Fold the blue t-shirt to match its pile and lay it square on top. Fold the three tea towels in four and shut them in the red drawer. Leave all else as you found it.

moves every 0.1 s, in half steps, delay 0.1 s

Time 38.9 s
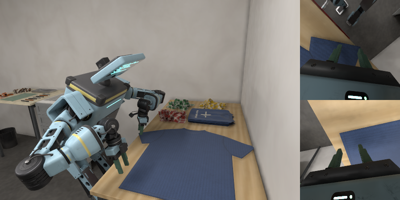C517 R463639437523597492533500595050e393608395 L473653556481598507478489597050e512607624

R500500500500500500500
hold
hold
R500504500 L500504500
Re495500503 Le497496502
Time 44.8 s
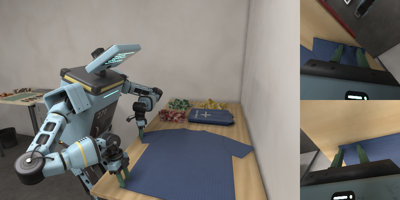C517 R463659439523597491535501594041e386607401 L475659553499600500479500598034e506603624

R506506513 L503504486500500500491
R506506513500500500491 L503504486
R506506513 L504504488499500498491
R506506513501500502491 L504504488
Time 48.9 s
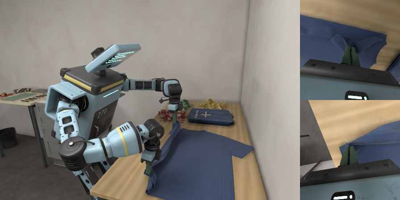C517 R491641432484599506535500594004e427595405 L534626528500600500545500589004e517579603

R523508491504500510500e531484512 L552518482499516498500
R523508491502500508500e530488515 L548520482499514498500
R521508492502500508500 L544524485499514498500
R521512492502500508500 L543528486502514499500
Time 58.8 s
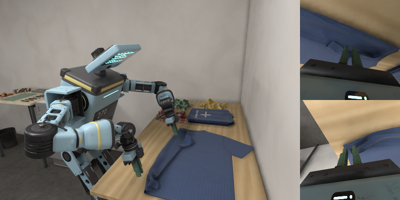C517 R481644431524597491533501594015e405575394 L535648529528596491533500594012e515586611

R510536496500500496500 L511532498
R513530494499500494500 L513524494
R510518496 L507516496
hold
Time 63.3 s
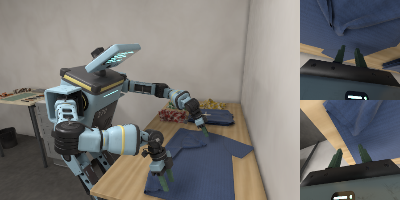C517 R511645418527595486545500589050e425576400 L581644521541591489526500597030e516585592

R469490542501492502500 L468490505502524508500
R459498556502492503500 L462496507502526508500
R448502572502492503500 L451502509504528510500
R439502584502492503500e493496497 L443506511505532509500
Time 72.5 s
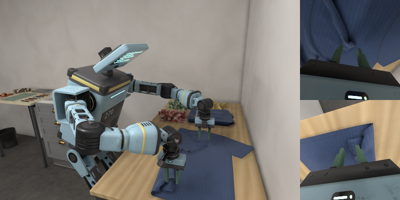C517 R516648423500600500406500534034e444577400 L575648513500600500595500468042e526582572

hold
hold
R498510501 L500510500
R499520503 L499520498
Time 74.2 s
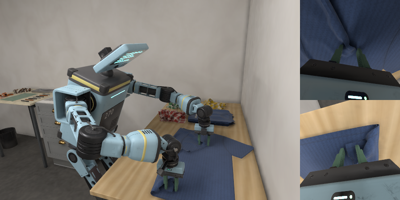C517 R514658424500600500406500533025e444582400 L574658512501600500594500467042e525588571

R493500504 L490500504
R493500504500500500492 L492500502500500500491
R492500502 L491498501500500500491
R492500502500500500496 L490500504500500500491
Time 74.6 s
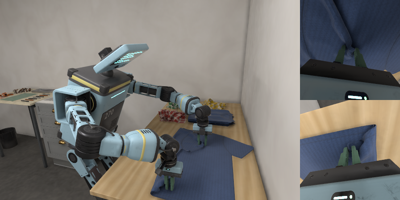C517 R513658425500600500405500533011e443581399 L572658513501600500594499467024e525588574

R494500501 L491500505498500501491
R496500500500500500497 L495500503498500501491
L497500499500500500493
L499500498500500500496
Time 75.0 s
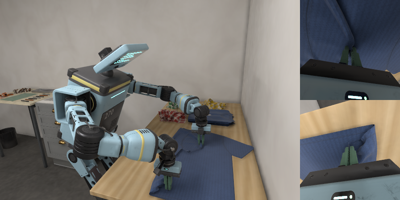C517 R511658425500600500406500533003e442581399 L570658514500600500594499467007e526588576

L500500500500500500497
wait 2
L500500500500500500497
hold
R500498500
R498490501 L498490501
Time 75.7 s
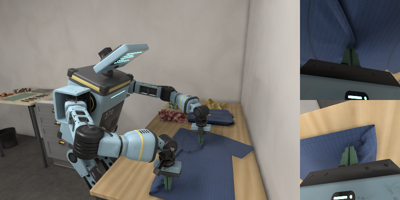C517 R511658425500600500406500533003e442581399 L570658514501600500594499467004e526588576

R496482500 L495478503
R493478500 L493474504
R493478500 L493476504e505480511
R494478501 L493476504501500502500
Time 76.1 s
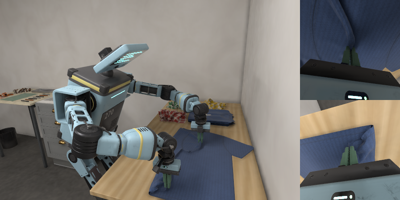C517 R510654425500600500405500533003e441579398 L569653514501600500594499467004e527585579

R496480500 L495476503
R496490500 L497486502
hold
R500500500
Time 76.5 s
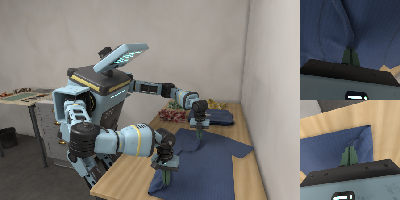C517 R509651426500600500406500533003e440578397 L568649515500600500594500467004e527583580

hold
hold
R493488497 L491472508
R486476497 L482444516
R484470496 L476432519
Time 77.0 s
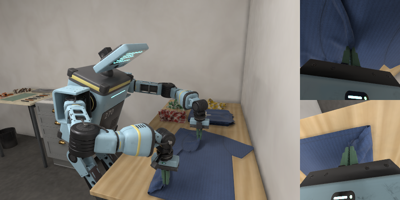C517 R508649425500600500406500533003e438576397 L567645516500600500594500467004e528581584

R481472495 L474438518
R481474495 L472440519
R482476497 L470444520e501468537
R480478498 L469446522
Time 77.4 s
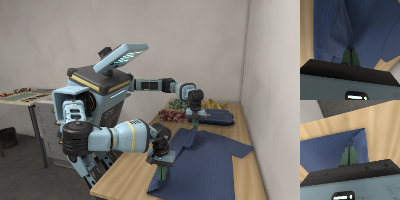C517 R504643424500600500406500533003e434574395 L561631521500600500594500467004e529574592

R479478496 L467448523
R477480497 L465450524
R476482498 L462450523
R476482498 L459450525
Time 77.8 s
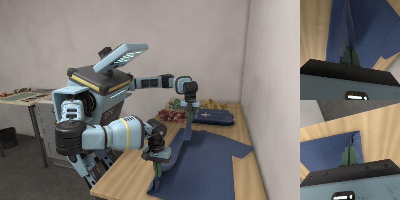C517 R499638424500600500406500533003e429573393 L554620526501600500594500467004e528569600

R474480500501500497500 L456450527
R472480501500500496500 L452450529e492474537
R469482500498500497500 L448452530e491474538
R468484501497500495500 L446456531e490476537
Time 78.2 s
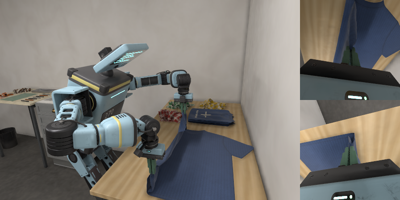C517 R493634424502600499406502533003e422571391 L544609532501600500594499467004e527564608

R469486503499500494500 L446460531
R468490505499500494500 L445468529
R468492505499500494500 L444478527
R470496504498500492500 L446488526
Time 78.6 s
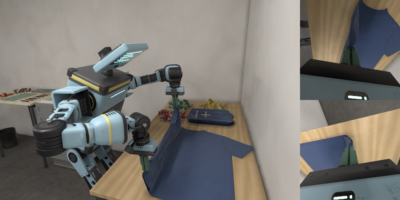C517 R487631424506600498406507533003e415571390 L533601538501600500594500467004e525561614

R473500505498500492500 L448498522498500501500
R474506507498500492500 L448502522
R473510509498500492500 L448506522
R472514508496500490500 L450512521501500502500e492496521
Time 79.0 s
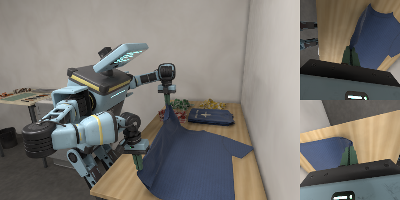C517 R481631426513599496406513532003e407571389 L521600544501600499594499467004e523561620

R472518508496500490500 L450516521
R472522508496500490500 L450518521
R472524508495500489500 L450524521
R472530508494500487500 L449534520
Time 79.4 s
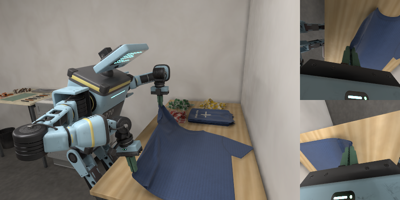C517 R475635428520598493408521532003e400573389 L510603549500600500595500467004e522561624

R475530508497500488500 L452534518
R484518505499500494500 L471522511
hold
R500500500
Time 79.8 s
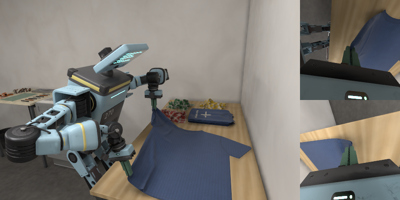C517 R469640429528596491410529531003e393575390 L500609552500600500594500467004e521564627

hold
R500500500499500498500
hold
hold
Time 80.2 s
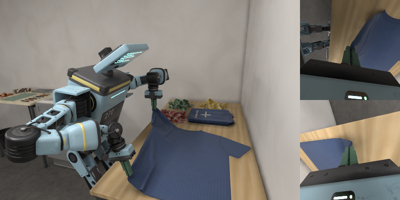C517 R470640429528596490410529531003e393575390 L500609552500600500594500467004e521564627

hold
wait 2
B498500500
B489500500
B474500500
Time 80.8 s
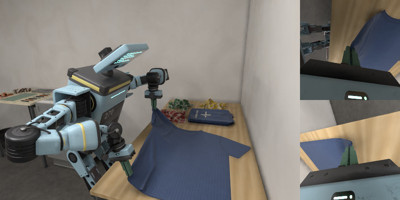C517 R469641429528596490410529531003e391575391 L500610552500600500594500467004e519564627

B459500500
R490496504 B449500500
B445500500
B448500500
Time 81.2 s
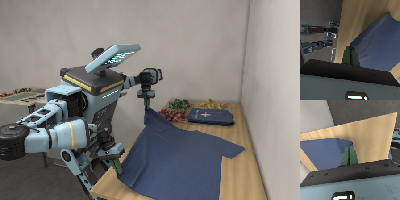C517 R451640436528595490410530531003e371575397 L482609559500600500594500467004e500564634

B455500501
B467500501
B483500500
hold
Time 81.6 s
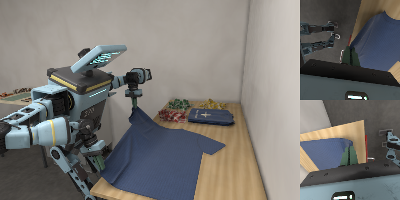C517 R433640442528595490410530531003e357575402 L464609565500600500595500467004e485564639

hold
hold
hold
hold
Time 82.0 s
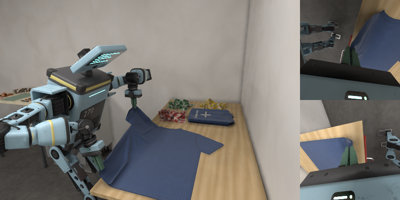C517 R435641442528596490410529531003e358575402 L466610565499600500595500467004e486564639

hold
hold
L500500500
hold
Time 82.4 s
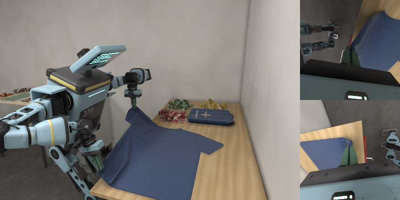C517 R434641442528596490410530531003e358575402 L465610565500600500595500467004e485564639

hold
hold
hold
R498508501 L500520500
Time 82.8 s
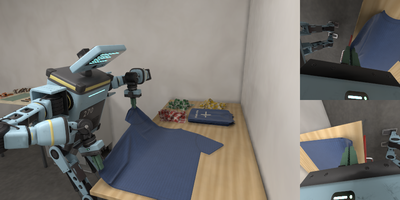C517 R434641442528596490410530531003e357575402 L465609565500600500595500467004e485564639

R497514502 L500538500
R497514502 L501536502
R500508500 L504520500
R505502497502500503500 L516504495
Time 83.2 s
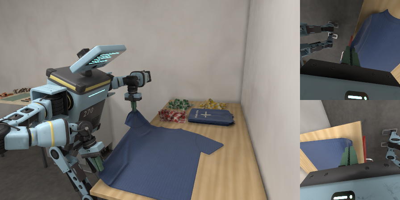C517 R434643442528596490410530531003e358575402 L465616565500600500594500467004e486568639

R511498495502500508500 L531492490
R519494493503500512500 L549486484
R523494491504500514500 L560484480
R524494493507500515500 L564488478
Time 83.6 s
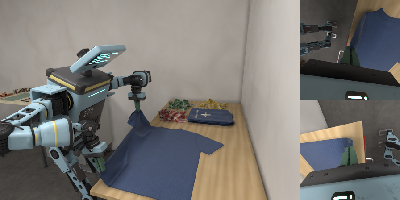C517 R437642441520598493408521532003e364575402 L475614561499600500595501467004e486568638

R524496493505500516500 L564492478
R521500492504500514500 L560498480e507494484
R521502492504500514500 L556504480
R521504492505500511500 L554510481
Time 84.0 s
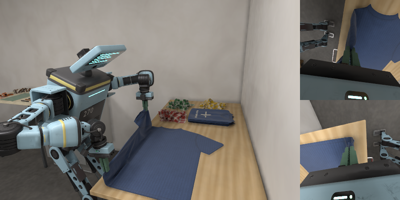C517 R442642439508600497406509533003e372575402 L488613557499600500595501467004e488567634

R519506493505500511500 L554516481
R517508494504500514500 L552518482
R517510494504500514500 L551520483
R516512495505500511500 L546524483
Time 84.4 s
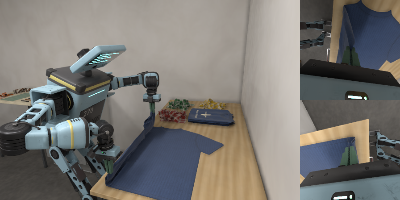C517 R447644437499600500405499533003e380576402 L500617552499600500595501467004e490570629

R515512493505500511500 L544528485
R513512494503500512500 L544532485
R514514496503500512500 L543536486
R511516495506500513500 L538540486e505510478
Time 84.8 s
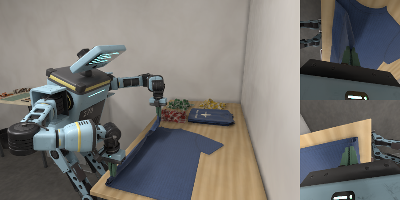C517 R450647436489599503406489532003e386577404 L510624549499600500594501467004e491573624

R510516494506500513500 L537544487
R510518496504500514500 L533544489
R508520498504500514500e534502510 L530548491
R508520498505500516500 L527550491
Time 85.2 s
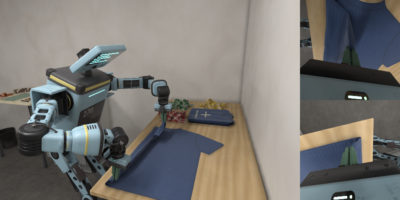C517 R451650436480598507408479532003e391579405 L516633546499600500594500467004e492576621

R506518499505500516500 L523550491
R503512498505500516500 L518548491
R501506497505500516500 L513542494
R500502500505500516500 L510538496
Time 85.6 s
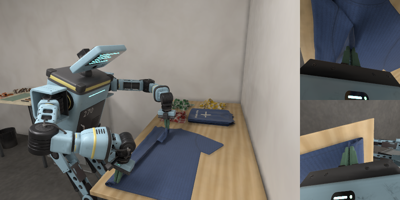C517 R453654435467594511411465531003e400580408 L521645544499600500594500467004e492582616

R498500501506500517500 L508536498
R500500500506500517500 L505534497502500499500
R500500500505500516500 L503528498
L502516499
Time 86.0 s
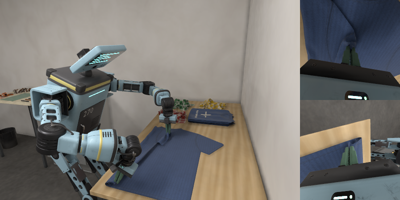C517 R453654435455588515417453529003e405582411 L523653544500600500594500467004e492586614

hold
hold
hold
hold
hold
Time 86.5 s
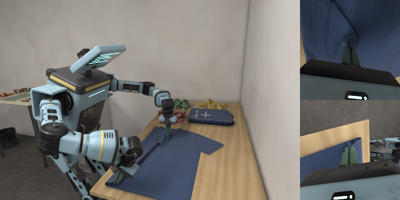C517 R452654435455588515417452529003e405582411 L523653544500600500594500467004e492586614

R503502498501500502500 L508500498499500503500
R508504498502500503500 L516502492500500504500e502494480
R510504496 L522504489500500504500
R509504495501500502500 L524504490502500503500
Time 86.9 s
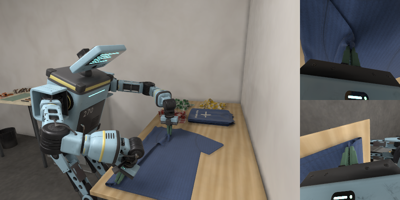C517 R454654435454587516418451528003e407583412 L526653542498600500594502467004e492586610

R507504496 L520504490503500505500
R508504498501500502500 L520502490502500503500
R510504496500500504500 L521502492500500504500
R510504496 L521504492500500504500
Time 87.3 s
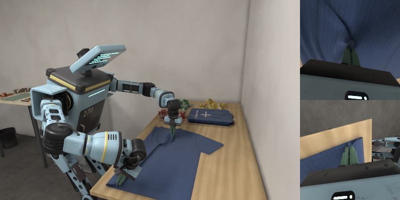C517 R456655434452586517419449528003e410584413 L530654540494600502594507467004e492586603

R510504496501500502500 L521504492502500503500
R507504496501500502500 L518502491502500503500
R503502498501500502500 L510502494
R502500499
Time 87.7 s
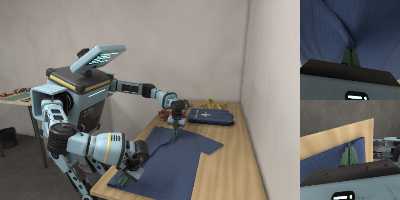C517 R457656433451585518419448528003e412584415 L534655538491600503594509467004e492587597

L501500502
L501498502501500502500
hold
hold
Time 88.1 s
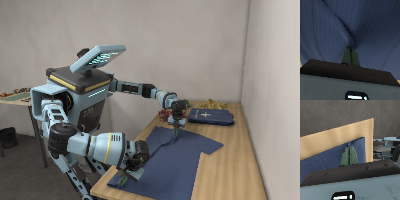C517 R457656433451585518419448528003e412584415 L534655538490599503594510467004e492587596

hold
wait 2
R500500500496500490513 L500504500499500498512
R500500500493500481500 L502506499
R502500499492500479500 L500504500500500496500
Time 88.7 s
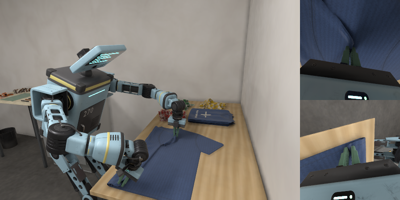C517 R457656433457589515416454529016e408583413 L534656538491600503594509467016e492587597

R503500498492500479500 L501504497499500494500
R503500498492500479500 L503504498499500494500
R503500498495500480500 L504504500500500496500
R507502496495500480500 L506502499499500494500
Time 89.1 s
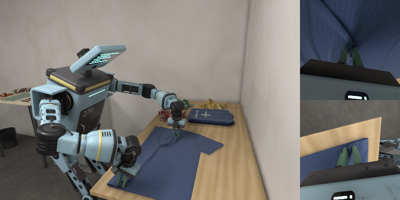C517 R458656433472595510410470531016e402582409 L535656538495600502594505467016e492587598

R511502495493500481500e483492492 L511502495496500490500
R517502494494500483500e490492495 L518502496496500490500
R523502491494500483500e490492495 L523502495496500490500
R526502489494500483500e493498497 L526502493495500489500
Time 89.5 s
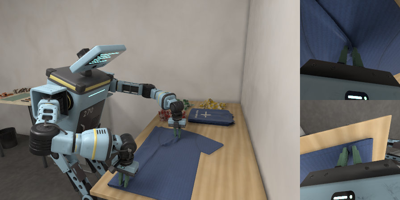C517 R462657431485599505407485533016e399580408 L538657537502600499594498467016e492588599

R526500489495500484500 L526500493495500489500
R524500490496500486500 L524500493496498490500
R521498492496500490500 L519498493498496492500
R520486495498500492500 L517486494498492492500
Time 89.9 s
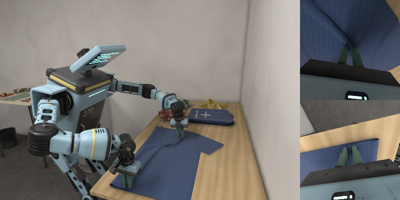C517 R467657429495600502406495533016e398580407 L543657536510599497594490469016e492588598

R518474496498500492500 L517474494498484492500
R518468496497500495500 L514466496499478494500
R520466495498500497500 L510464496498478497500
R525466494 L508466498497478499500e503476498
